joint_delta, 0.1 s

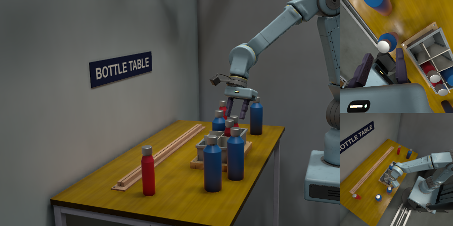R joints -43 10 -15 120 19 41 109, 422 257 216, 16 37 -92, 92 -40 0, 47. Torso joints 540. Base. Camera 89 1539 515, 38 -90 -22, -92 -38 -4

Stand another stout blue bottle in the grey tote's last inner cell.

R501514516499518495466500 B500500500
